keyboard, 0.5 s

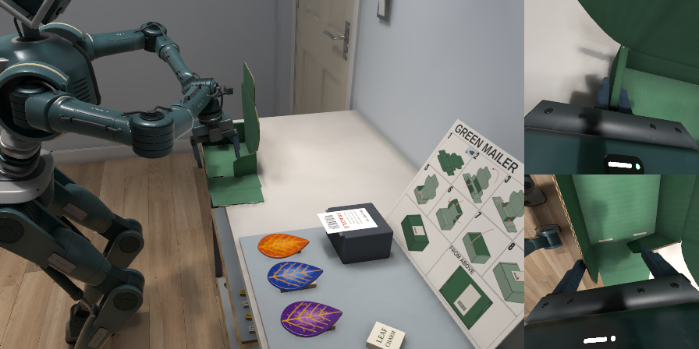R -126 629 1212, 12 99 4, 96 -13 26, 100. L -102 673 1453, 54 84 10, 19 -1 -98, 10. Base. Camera 1479, 0 49 87, 100 0 0

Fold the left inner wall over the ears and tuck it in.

R> r14 s2 z10 L> d1 r10 s2 x10
